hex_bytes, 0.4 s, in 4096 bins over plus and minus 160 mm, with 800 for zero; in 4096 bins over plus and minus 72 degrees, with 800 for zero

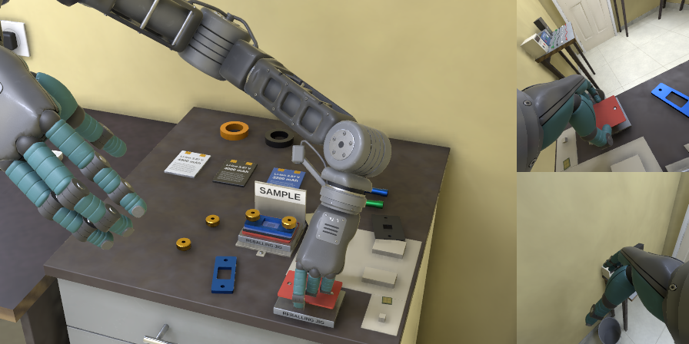R -112 304 485, 68 72 11, 25 -10 -96, 96, tips 15 -12 123, 21 106 124, 4 106 125, -13 107 122. L 66 710 813, -12 98 15, 31 -11 94, 33, tips 15 -14 112, 15 -79 114, 6 -45 63, -11 -43 55. Base. Camera 1547, 0 53 85, 100 1 0

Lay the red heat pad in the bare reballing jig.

8008008008008008000008008008008008008008008008008008008007F080181A800800800D00800800800800800800800800800800800800800800800
